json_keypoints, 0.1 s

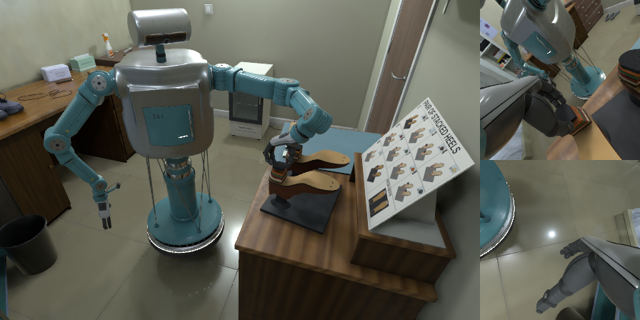R 107 -384 426, -49 -14 -86, 86 4 -50, 96, tips 15 -12 123, 21 106 124, 4 106 125. L 508 380 935, 0 0 -100, 65 76 0, 41, tips 14 -17 124, 24 -71 125, 6 -74 125. Base. Camera 1268 83 1476, -82 17 -55, 19 98 1
{"right": {"points": [166.7, -367.3, 529.0, 57.3, -386.3, 455.2, 157.5, -381.5, 396.8], "thumb": [15.0, -12.1, 123.0], "index": [21.2, 105.7, 124.2], "middle": [4.1, 106.4, 125.3]}, "left": {"points": [507.3, 380.3, 1055.1, 527.3, 402.8, 935.0, 488.0, 356.8, 935.1], "thumb": [14.2, -17.2, 124.4], "index": [23.9, -71.2, 125.4], "middle": [5.7, -74.4, 125.4]}, "base": [0.0, 0.0, 0.000]}

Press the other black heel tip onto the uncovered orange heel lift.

{"right": {"points": [166.9, -367.2, 528.9, 57.5, -386.2, 455.1, 157.6, -381.4, 396.7], "thumb": [15.0, -12.0, 123.1], "index": [21.2, 105.6, 124.3], "middle": [4.0, 106.3, 125.3]}, "left": {"points": [507.5, 380.7, 1046.0, 522.5, 397.7, 926.0, 493.0, 362.7, 926.1], "thumb": [14.7, -25.2, 123.4], "index": [23.0, -67.9, 124.4], "middle": [6.2, -70.0, 124.3]}, "base": [0.0, 0.1, 0.000]}
